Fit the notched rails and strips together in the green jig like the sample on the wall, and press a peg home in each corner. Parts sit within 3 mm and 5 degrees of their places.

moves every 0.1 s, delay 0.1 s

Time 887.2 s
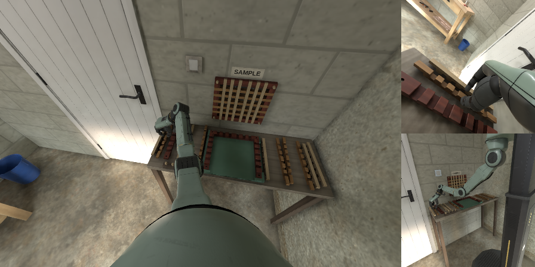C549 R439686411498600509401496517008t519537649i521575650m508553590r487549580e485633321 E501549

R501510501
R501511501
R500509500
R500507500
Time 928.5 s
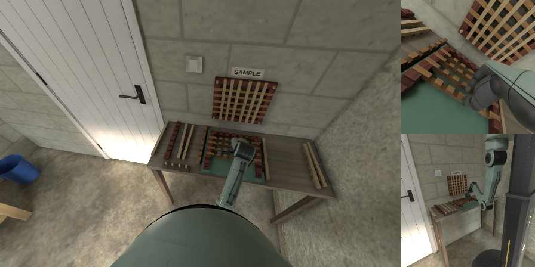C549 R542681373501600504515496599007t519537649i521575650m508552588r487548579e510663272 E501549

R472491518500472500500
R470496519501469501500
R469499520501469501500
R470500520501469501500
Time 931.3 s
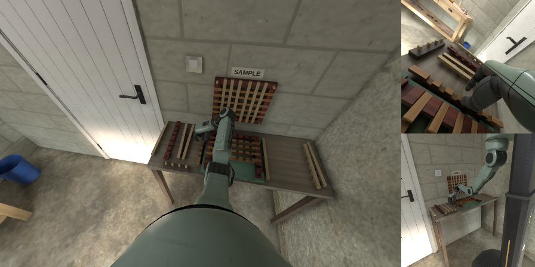C549 R496688402491600501402491517008t519537649i521575650m508552589r487548580e513637317 E501549

R495501501
R497498500t500501499
R499495500
R504496500500500497500
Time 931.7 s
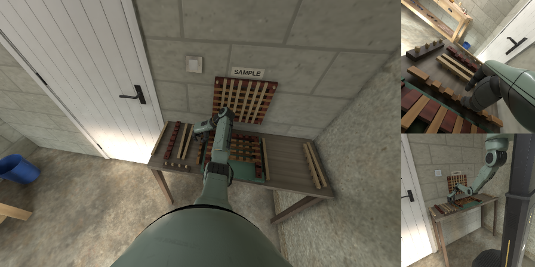C549 R494687402491600501402491517007t519538648i521575650m508552589r487548580e513637317 E501549

R508498500500500495500
R505499500500500496500
Rt500499501
hold
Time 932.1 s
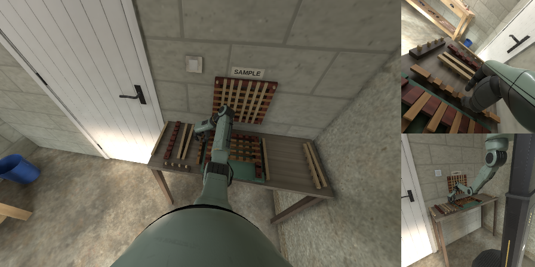C549 R497687402497600501402497517007t519537648i521575650m508552589r487548580e512637317 E501549

hold
R502500499499498501500
R504501499499497501500
R503505500
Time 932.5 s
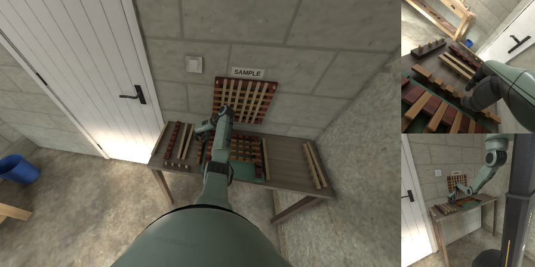C549 R498687402496600500401496515008t519537649i521575650m508552589r487548580e513636318 E501549

R501510499
R500510499
R500508500
R500506500
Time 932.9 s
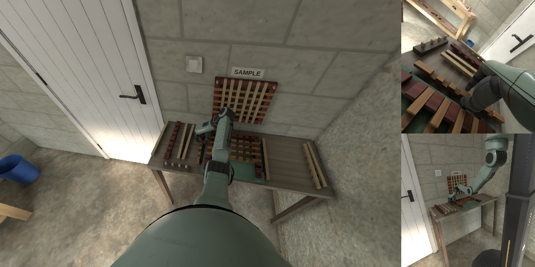C549 R498691401496600500401496515008t519537649i521575650m508552589r487548580e513636318 E501549

R500504500
hold
R499501500
hold
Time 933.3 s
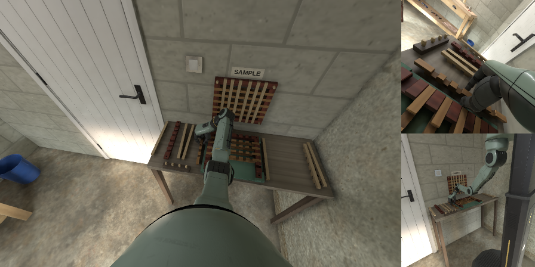C549 R498692401496600500401496515008t519537649i521575650m508552589r487548580e513636318 E501549

R500500500
Rt500503500i500497500
Rt500506500i501494500
Rt500506500i501494500
Rt500506500i500498500
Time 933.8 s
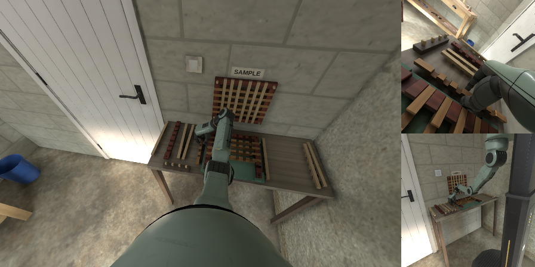C549 R498692401496600500401496515003t519540649i521572651m508552589r487548580e513636318 E501549

Rt501505498i501495498
Rt501508497i501491497m500500497r500501497
R500500500t501511496i502487496m500500496r500500496
R500496500
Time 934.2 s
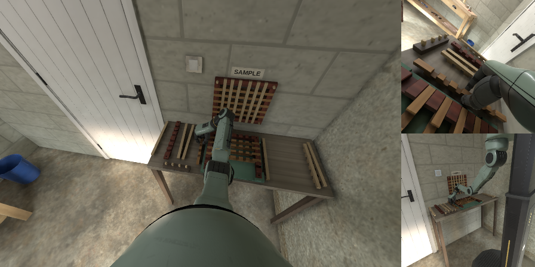C549 R498692401496600500401496515002t519541649i521571650m508553588r487549578e513636318 E501549

R500491500t501512496m500500496r500500497
R500484500m500500496r500500497
R501478499r500500497
R506473495500506501500i502488496m500500496r500501497
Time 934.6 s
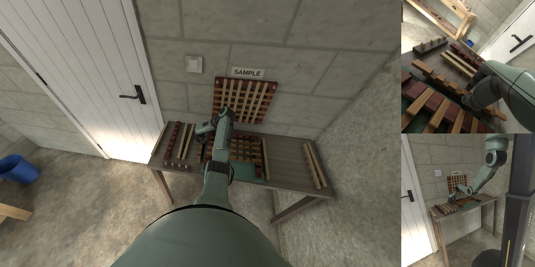C549 R498687401496600500401496515002t519541648i521571651m508553583r487549574e513636318 E501549

R512471489500512502500t502511497m500500496r500501497
R518480484500518503500
R522491481500522504500m500500497r500501497
R524498480501524504500
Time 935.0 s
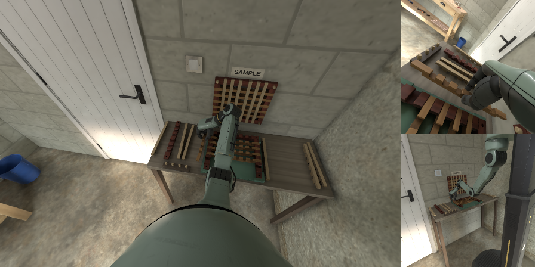C549 R504677396493600502407493535002t519541649i521570650m508553579r487550571e516645307 E501549

R524500480502524503500m500501497r500501498
R523501480502524503500r500501498
R523501479502524503500
R523501479502524503500
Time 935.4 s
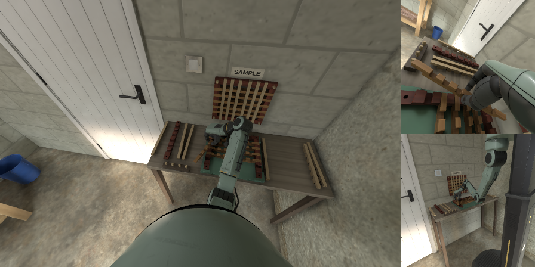C549 R514677388490599509426487566002t519541649i521570650m508554576r487551568e516656290 E501549

R523501480503524503500
R522501480503524502500
R522500479503524502500
R522500479503524501500
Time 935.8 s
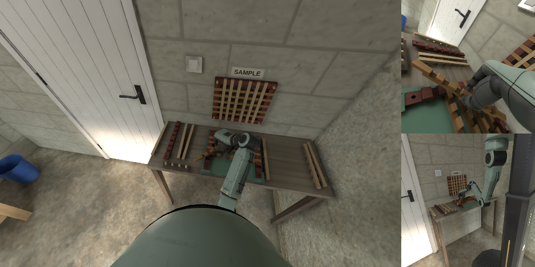C549 R524677379490598517456481588002t519541649i521570650m508554576r487551567e512663273 E501549

R522501480503524501500
R522501480504524500500
R522501480504523500500
R520501481503522500500
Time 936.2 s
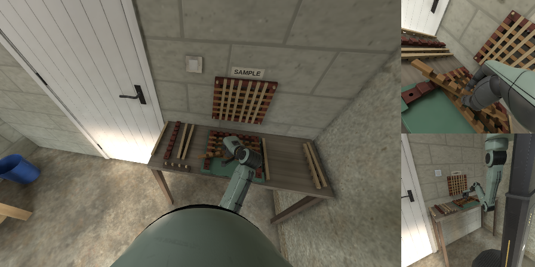C549 R534677370496597525491475596002t519541649i521570650m508554576r487551567e505666258 E501549

R518502483503521499500
R514504487502517499500
R509505492501511499500
R505506496501505499500
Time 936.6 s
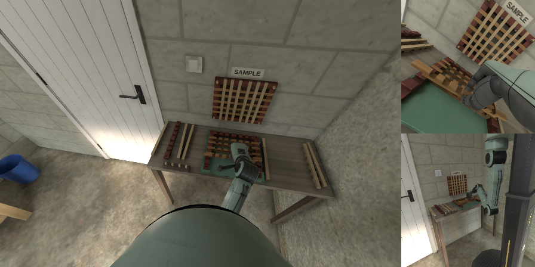C549 R542678364503596529518471594002t519541649i521570650m508554576r487551567e500667250 E501549

R501507499500502499500
R500507500
R499506500
R500503500
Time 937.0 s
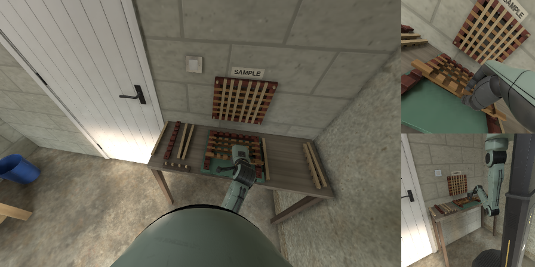C549 R543681363505596529521470593002t519541649i521570650m508554576r487551567e499668248 E501549

hold
hold
hold
R500504500502500499500
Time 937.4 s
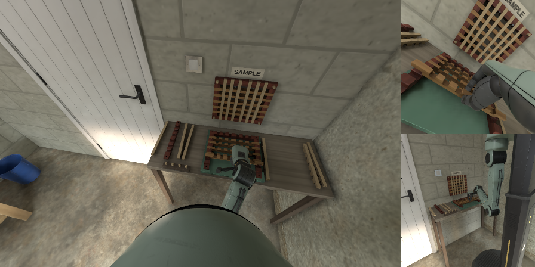C549 R543681363505596529521470593002t519541649i521570650m508554576r487551567e499668248 E501549

R500509500503500499500
R499511500
R500509500
R500507500
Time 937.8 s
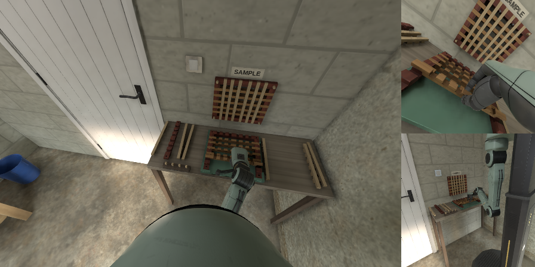C549 R543685363506595532521468592002t519541649i521570650m508554576r487551567e497668245 E501549

R500505500
R499503498
R499502496
R500501496
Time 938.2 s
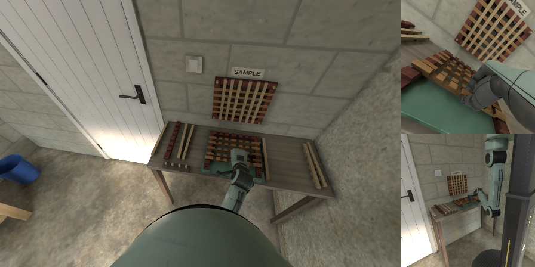C549 R542687363506595532521468592002t519541649i521570650m508554576r487551567e497668244 E501549

R500501496
R499501497499500500500
R499500498496500500500
R500501501492500501500
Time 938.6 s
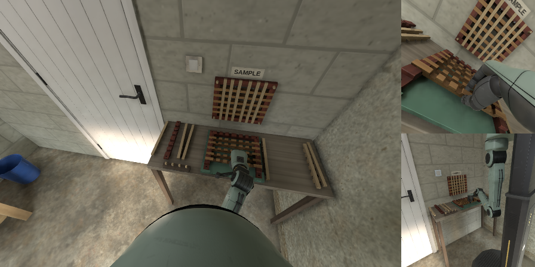C549 R542687361506595529521470593002t519541648i521571650m508554576r487551567e496668244 E501549

R500501503489500502500
R501502503488500502500
R501502503489500502500
R500502503492500502500
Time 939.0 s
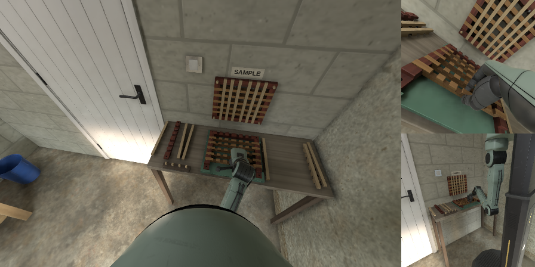C549 R542689362503599513521486597002t519541648i521571650m508554576r487551567e501667253 E501549

R500501502494500501500
R500501501
R501500501499500500500
hold
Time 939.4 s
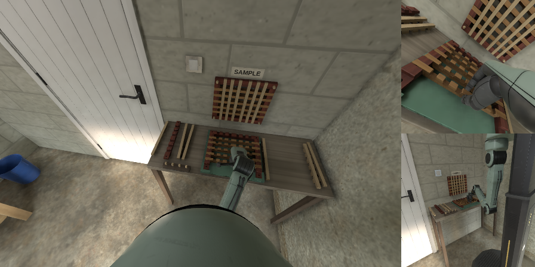C549 R542689362502600508521492597002t519541649i521571650m508554576r487551567e503667257 E501549

R500499500
hold
hold
R500500500t502506498i501494498
R500501500t500499500i500499500
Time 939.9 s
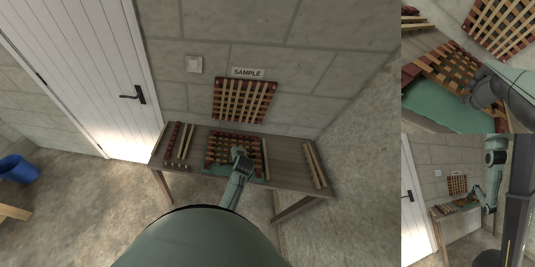C549 R543689362502600508521492597002t519541649i521571650m508554576r487551567e503667257 E501549

Ri500501500
hold
Rt500499500i500501500
Ri500501500
Rt500497500i499503500
hold
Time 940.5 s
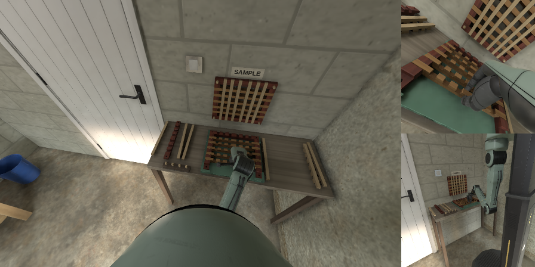C549 R543690362502600508521492597006t519539649i521573651m508554576r487551567e503667257 E501549

Rt500499500m500500502r500499502
Rm500499506r500499506
R500499500m500499505r500497507
R500497500r500499506
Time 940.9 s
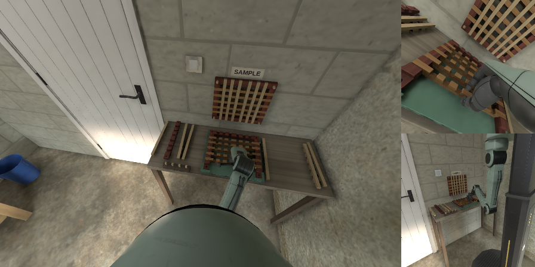C549 R543690362502600508521492597008t519537649i521576651m508553579r487550571e503667257 E501549

R500494500m500500503r500499503
R500490500r500500503
R500486500r500500503
R500484500m500500503r500500504
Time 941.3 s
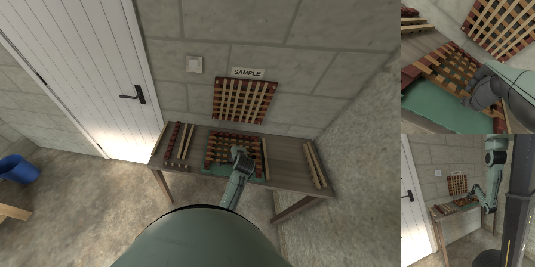C549 R543686362502600508521492597008t519537649i521576651m508553583r487549576e504667258 E501549

R500487500
Rm500500503
R500499500m500500503
hold
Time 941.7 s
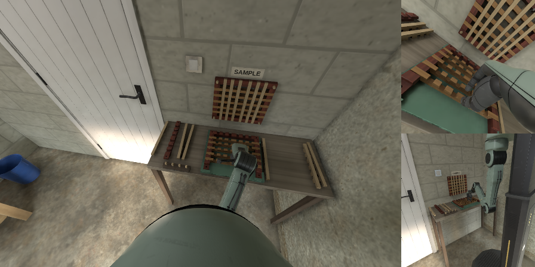C549 R542682362502600508521492597008t519537649i521576651m508552586r487549579e504666259 E501549

Rm500500503
R497497502500498500500t500497500i500502499
R491491505500495500500t500494500i499505499
R480488510500490500500t500492500i499507500
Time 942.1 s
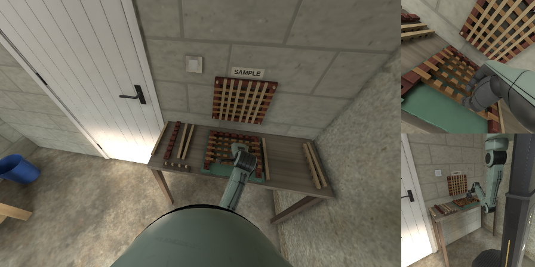C549 R541680363502600508518492598011t519535649i521577650m508552589r487549579e505666261 E501549

R467490517499483500500i499506500
R458494523499478500500
R452497526499475501500
R449499527499473501500
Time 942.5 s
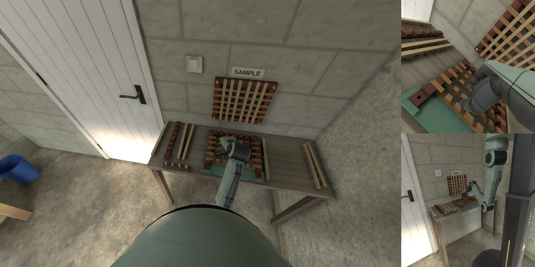C549 R523677372500600507487493599019t519529649i520583650m508552589r487549579e506664269 E501549

R448500528500473501500
R448500528500473501500
R448500528500473501500
R448500528500473501500
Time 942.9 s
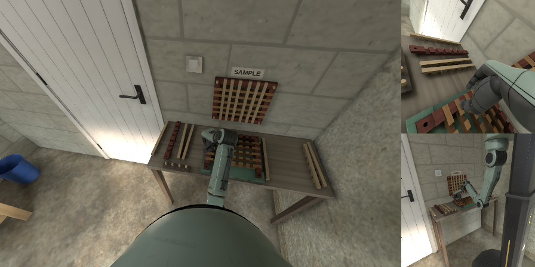C549 R500677384498600505449494586020t519529649i520583650m508552589r487549579e505660283 E501549

R448500527499474500500
R448499528500474500500
R448499528500473501500
R450500526500474501500
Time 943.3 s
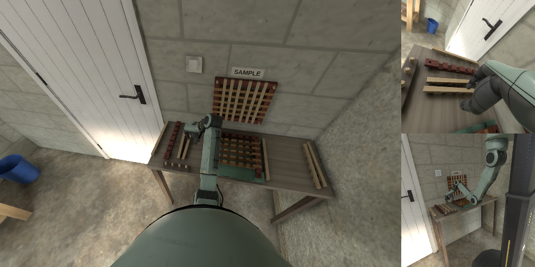C549 R478677396497600502419496558020t519529649i520583650m508552589r487549579e501651301 E501549

R455501524500477500500
R459502522500479500500
R465506518501482501500
R471510515501486501500
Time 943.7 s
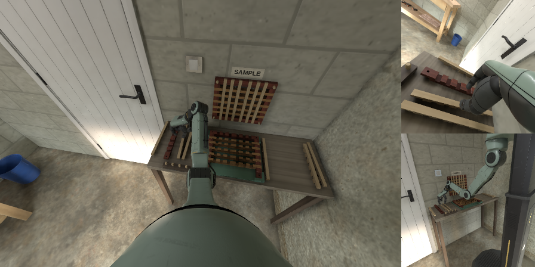C549 R460679406497600501404497529020t519529649i520583650m508552589r487549579e495638317 E501549

R475513513501488500500
R481515510500490500500
R488517506500494500500
R495511503
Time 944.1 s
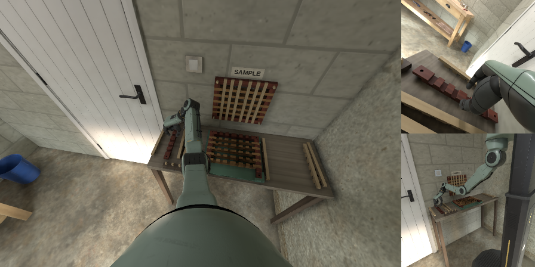C549 R451685410497600499401497515020t519529649i520583650m508552589r487549579e491629325 E501549

R499504501
R501500500501500501500
hold
hold
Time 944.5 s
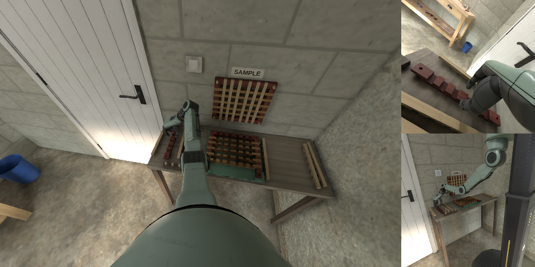C549 R451686410496600500401496514020t519529649i520583650m508552589r487549579e491629325 E501549

hold
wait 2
R500500501
hold
hold
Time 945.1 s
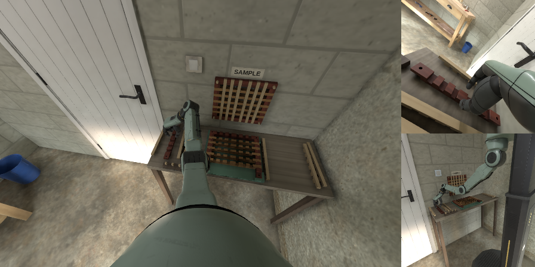C549 R451686411496600500401496514020t519529649i520583650m508552589r487549579e491629325 E501549

hold
R500505499
R500511499500500499500
R500512500
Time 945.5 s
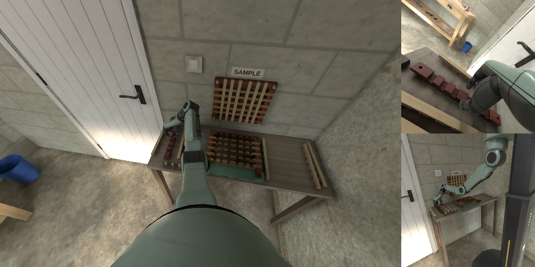C549 R451689410497600500401497514020t519529649i520583650m508552589r487549579e491629325 E501549

R500509500
R500506500
R500505500
hold
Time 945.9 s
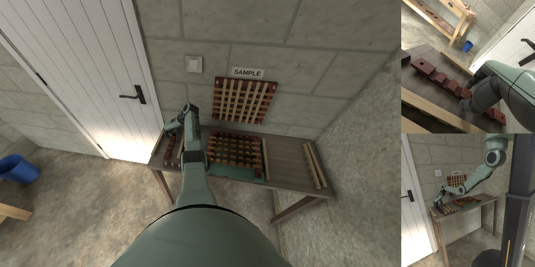C549 R451692410497600500401497514020t519529649i520583650m508552589r487549579e491628326 E501549

hold
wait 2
Rt500505500i500497500
Rt500506500i500496500
Ri500496500
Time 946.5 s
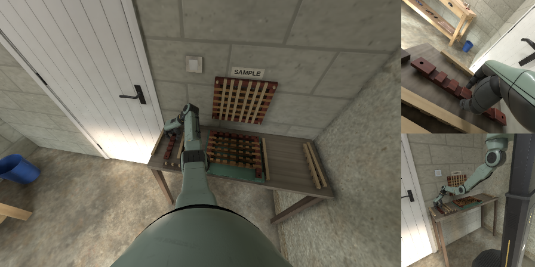C549 R451692410497600500401497514015t519532649i520581650m508552589r487549579e491628326 E501549

Rt500502500i500495500
Rt500502499i500498499
Rt501508498i501493498m500500498r500500498
Rt502514496i502488496m500500496r500500496
Rt501516496i502486496
R500497499t501515496m500500496r500500497
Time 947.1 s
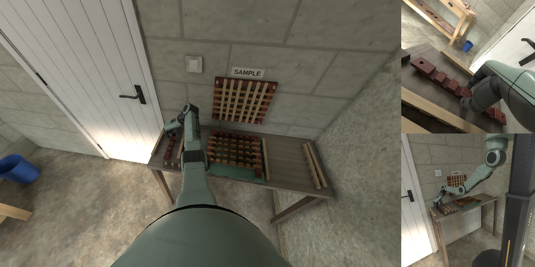C549 R451692410497600500401497514012t519535648i521579649m508553586r487549576e491628326 E501549

R500493499m500500496r500500497
R500488500m500500496r500500497
R500482500m500500496r500500497
R504477498500502500500m500500496r500501497
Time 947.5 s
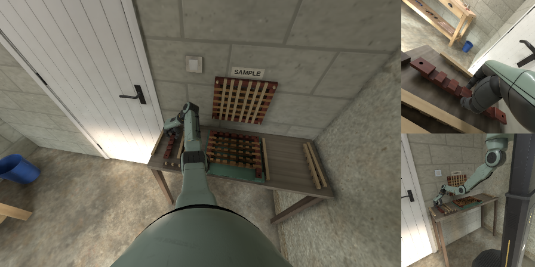C549 R451687410497600501401497514012t519535648i520579649m509553581r487549573e491629325 E501549

R511474492500505500500
R517475488500508500500m500500497r500501497
R523483484500512501500
R529493481499515501500m500501498r500501498
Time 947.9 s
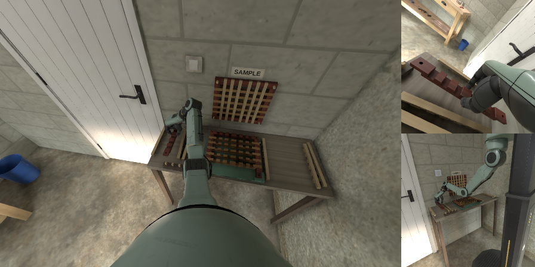C549 R458677406497600502404496527012t519535648i520579649m509553577r487550569e494638317 E501549

R532499479499516500500
R536500476499518500500r500502499
R540501472499521500500
R544501470499523500500
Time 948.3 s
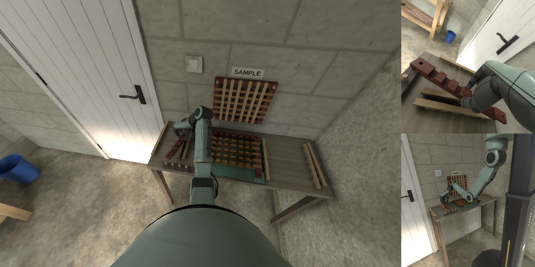C549 R473677395497600502415496552012t519535648i520579649m509554576r487552568e500651302 E501549

R546501469500523500500
R547501468500524500500
R547501468499524500500
R547500469499524500500
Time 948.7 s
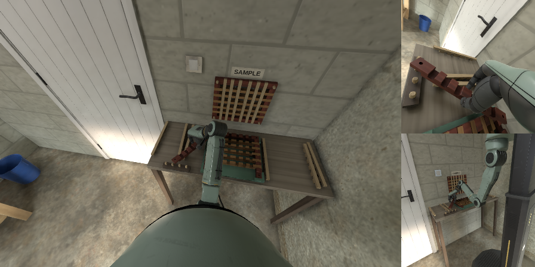C549 R494677381497600504439495579012t519535648i520579649m509554576r487552568e504660283 E501549

R547500469500524500500
R547501468500524499500
R548501468499524499500
R548501469499525499500
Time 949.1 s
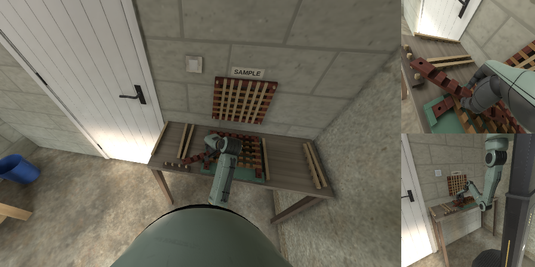C549 R514677368498600506472494596012t519535648i520579649m509554576r487552568e505665267 E501549

R547501469499525499500
R545502470500523499500
R543504471500522499500
R534508477499517499500
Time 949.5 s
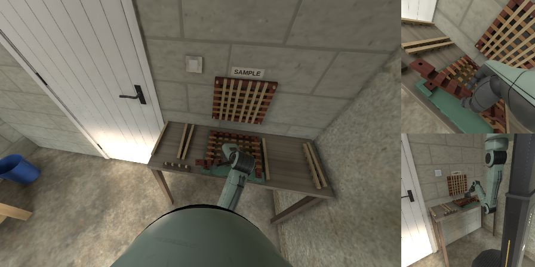C549 R534678354500600507507494600012t519535648i520579649m509554576r487552568e503667255 E501549

R522511486499511499500
R512511493499507499500
R505509498t503514497
R501507499
